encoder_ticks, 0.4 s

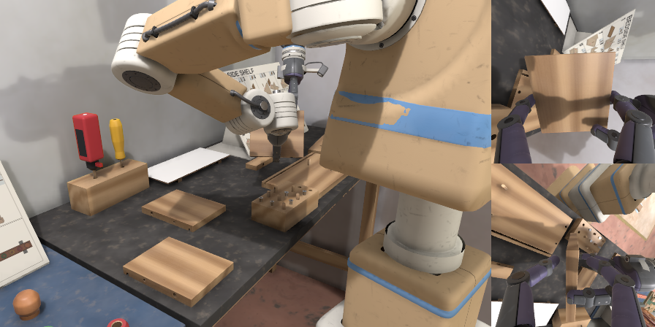R joints 105 10 -114 69 -66 44 19, 407 -99 195, -30 30 -91, -64 64 42, 42, tips 0 -30 146, 0 29 147. L joints 79 15 -124 112 22 -53 -99, 417 -55 163, 64 -64 -42, 30 -30 91, 112, tips 0 64 147, 0 -65 147. Torso joints 523. Base. Camera -225 607 430, 70 -61 -36, -66 -75 0
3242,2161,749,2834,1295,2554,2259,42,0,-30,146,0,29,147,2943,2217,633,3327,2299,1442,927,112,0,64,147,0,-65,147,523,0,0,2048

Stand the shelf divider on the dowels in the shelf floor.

3164,2164,772,2871,1336,2461,2297,42,0,-30,146,0,29,147,2943,2217,633,3327,2300,1441,926,97,0,47,149,0,-37,150,523,0,0,2048
